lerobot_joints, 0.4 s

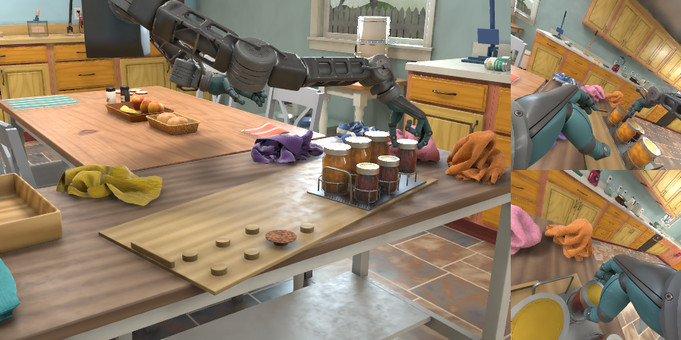R joints 55 33 -51 57 34 -58 41, 734 -362 125, 1 1 -100, 94 -33 0, 49, tips 14 15 124, 24 78 126, 6 79 125, -10 44 56. L joints 42 22 -96 126 149 87 -27, 365 -111 218, 47 -77 -43, -87 -50 -4, 71, tips 15 -4 124, 21 -90 126, 4 -90 125, -12 -90 122. Torso joints 465. Base. Camera -42 -1648 496, 25 92 -30, 97 -26 1
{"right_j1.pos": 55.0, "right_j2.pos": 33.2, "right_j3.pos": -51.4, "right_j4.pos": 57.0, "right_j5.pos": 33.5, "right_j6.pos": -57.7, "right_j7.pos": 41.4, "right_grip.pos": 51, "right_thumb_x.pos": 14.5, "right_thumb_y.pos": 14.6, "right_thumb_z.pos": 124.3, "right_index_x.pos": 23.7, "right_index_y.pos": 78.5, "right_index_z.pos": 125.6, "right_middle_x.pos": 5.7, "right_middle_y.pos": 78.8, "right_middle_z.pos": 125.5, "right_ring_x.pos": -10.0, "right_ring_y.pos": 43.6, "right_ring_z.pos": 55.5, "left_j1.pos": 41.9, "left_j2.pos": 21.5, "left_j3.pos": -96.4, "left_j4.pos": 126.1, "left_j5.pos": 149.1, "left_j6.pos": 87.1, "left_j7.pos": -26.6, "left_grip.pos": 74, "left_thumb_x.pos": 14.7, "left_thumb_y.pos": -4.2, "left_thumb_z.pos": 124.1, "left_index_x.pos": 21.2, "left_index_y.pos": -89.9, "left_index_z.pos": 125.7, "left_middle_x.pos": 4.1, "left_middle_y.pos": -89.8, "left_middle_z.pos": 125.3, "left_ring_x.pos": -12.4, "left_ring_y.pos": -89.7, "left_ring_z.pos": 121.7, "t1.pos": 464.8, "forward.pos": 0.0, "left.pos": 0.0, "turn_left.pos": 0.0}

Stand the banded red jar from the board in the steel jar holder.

{"right_j1.pos": 53.9, "right_j2.pos": 31.3, "right_j3.pos": -51.5, "right_j4.pos": 53.1, "right_j5.pos": 32.6, "right_j6.pos": -54.3, "right_j7.pos": 41.0, "right_grip.pos": 35, "right_thumb_x.pos": 16.8, "right_thumb_y.pos": 48.7, "right_thumb_z.pos": 115.3, "right_index_x.pos": 21.9, "right_index_y.pos": 60.4, "right_index_z.pos": 122.3, "right_middle_x.pos": 5.6, "right_middle_y.pos": 61.4, "right_middle_z.pos": 120.5, "right_ring_x.pos": -10.0, "right_ring_y.pos": 43.6, "right_ring_z.pos": 55.6, "left_j1.pos": 41.9, "left_j2.pos": 21.5, "left_j3.pos": -96.4, "left_j4.pos": 126.1, "left_j5.pos": 149.1, "left_j6.pos": 87.0, "left_j7.pos": -26.6, "left_grip.pos": 73, "left_thumb_x.pos": 14.8, "left_thumb_y.pos": -3.9, "left_thumb_z.pos": 124.1, "left_index_x.pos": 21.2, "left_index_y.pos": -89.7, "left_index_z.pos": 125.7, "left_middle_x.pos": 4.1, "left_middle_y.pos": -90.5, "left_middle_z.pos": 125.4, "left_ring_x.pos": -12.3, "left_ring_y.pos": -89.1, "left_ring_z.pos": 121.7, "t1.pos": 465.0, "forward.pos": 0.0, "left.pos": 0.0, "turn_left.pos": 0.0}
